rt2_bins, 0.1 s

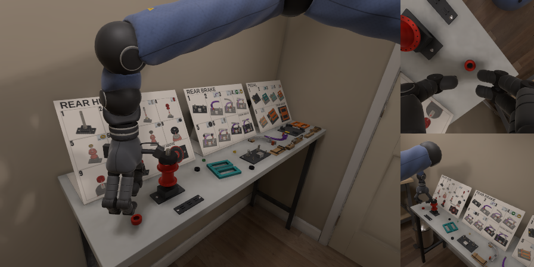R 849 -156 60, -1 0 -100, -36 93 1, 31, tips 0 -27 158, 15 26 160, -15 26 160. Base. Camera 548 162 421, 34 -86 -38, -92 -39 7

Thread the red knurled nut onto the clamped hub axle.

0 128 128 124 128 128 128 203 128 128 128 128 128 128 128 128 128 128 128 128
